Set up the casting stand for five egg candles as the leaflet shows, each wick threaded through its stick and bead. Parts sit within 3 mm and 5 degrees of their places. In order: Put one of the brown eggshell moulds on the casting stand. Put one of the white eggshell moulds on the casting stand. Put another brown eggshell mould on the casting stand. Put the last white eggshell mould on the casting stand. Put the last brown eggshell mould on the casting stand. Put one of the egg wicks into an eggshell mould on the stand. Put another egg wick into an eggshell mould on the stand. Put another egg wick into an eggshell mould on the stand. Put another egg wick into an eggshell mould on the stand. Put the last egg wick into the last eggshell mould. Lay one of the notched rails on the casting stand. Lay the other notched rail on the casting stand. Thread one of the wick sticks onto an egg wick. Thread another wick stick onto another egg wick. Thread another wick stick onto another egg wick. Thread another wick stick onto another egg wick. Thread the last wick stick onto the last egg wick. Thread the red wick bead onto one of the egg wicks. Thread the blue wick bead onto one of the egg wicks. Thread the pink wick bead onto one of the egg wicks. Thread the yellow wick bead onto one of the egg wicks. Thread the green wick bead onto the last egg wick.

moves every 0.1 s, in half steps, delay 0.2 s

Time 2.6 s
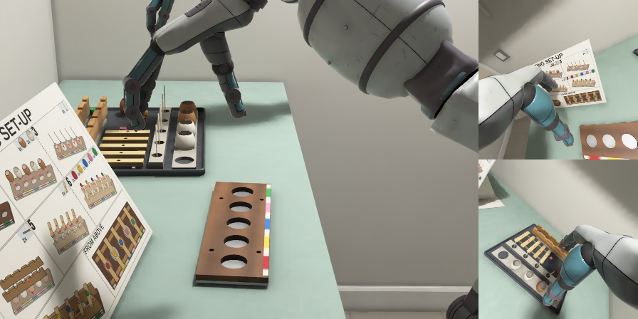C522 R471574623500600500404500473119t521486652i530630654m506630655e584574677 L483569469500600500596500527119t521513652i530370654m506370654e594565418

Ri501500500
Ri502500500m502500500
Ri503500500m503500500
hold
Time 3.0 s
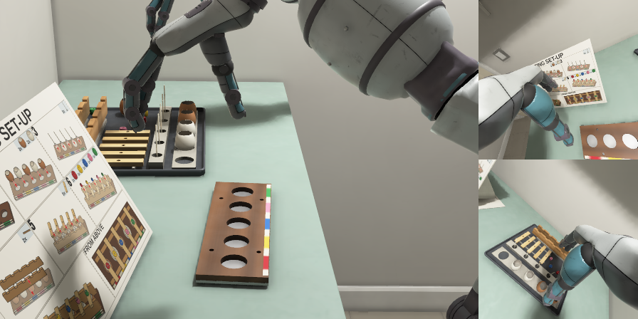C522 R471574623500600500404500473119t521486652i531629654m506630655e584574677 L482569469500600500596500527119t521513652i530370654m506370654e594565417

hold
hold
hold
hold
hold
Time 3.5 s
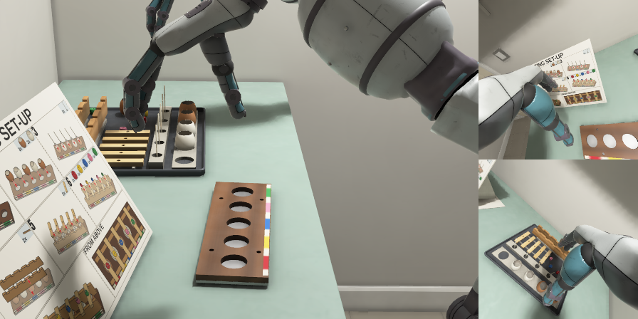C522 R471574623500600500404500473119t521486652i533629654m509630655e584574677 L482569469500600500596500527119t521513652i530370654m506370654e594565417

R498500496
R496500492e494494500
R492500486500502498500e490488502
R489498480500504498500e486484502
R487498476498504500500e482482501
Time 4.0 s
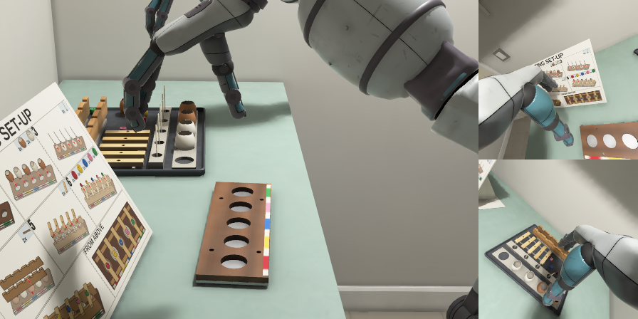C522 R470574620501600500403501474119t521486652i533629654m509630655e582573677 L483569469500600500596500527119t521513652i530370654m506370654e594565417

R487500472498504498500e480480503
R485502470500506498500e476474503
R481500467500508498500e476470503
R481504467498508498500e476466503
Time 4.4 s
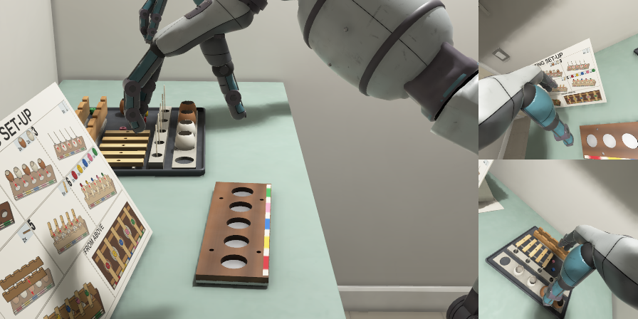C522 R467574615502600499403502477119t521486652i533629654m509630655e578568678 L483570469500600500596500527119t521513652i530370654m506370654e594566417

R481506471500510498500e476464505
R481508473500512498500e476460507
R481510475500514498500e478456509
R480510483500516498500e480454509
